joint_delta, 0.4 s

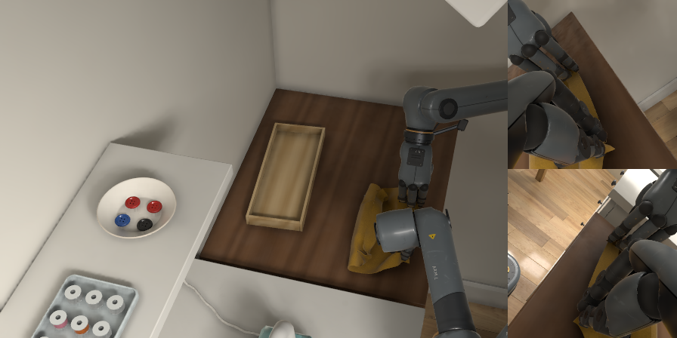R joints -7 44 -20 127 68 -77 -56, 361 -164 40, -1 0 -100, -2 100 0, 0, tips 16 39 124, 24 50 125, 6 50 126, -13 47 121. L joints 22 43 -59 124 52 -58 -21, 361 -12 41, 0 -1 -100, -2 100 -1, 0, tips 15 -41 124, 24 -52 125, 6 -52 125, -13 -48 121. Torso joints 711. Base. Camera 289 951 1275, 27 -65 -71, -95 -31 -8

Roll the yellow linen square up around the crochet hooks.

R590494516461551450538500t507541477i498477487m500485492r500500500 L570491543468595455491500t509458475i498527486m500514492r500500500 B500500500
